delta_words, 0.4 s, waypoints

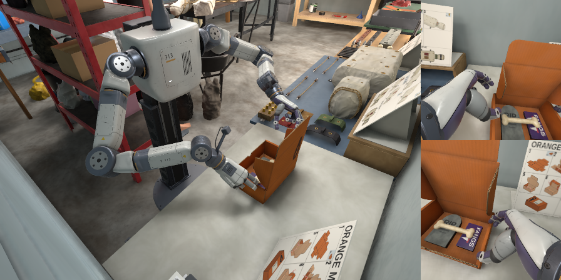R 92 685 577, 34 86 37, 70 3 -72, 76, tips 19 1 124, 25 92 125, 6 92 125, -10 41 65, -21 39 58. L 278 599 762, -19 71 -67, -92 11 37, 57, tips 15 -12 124, 24 -84 126, 6 -83 125, -10 -40 66, -22 -39 59. Base. Camera 1555, -3 65 76, 100 5 0

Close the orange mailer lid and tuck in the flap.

R down 12 away 1 tipleft 1 close 2t496502500i498500500m500499500r500500500l501500499 L right 6 up 51 near 2 tipaway 8 cw 5 tipright 16 close 4t500499500i500502500m500502500r500500500l500500500 B500500500
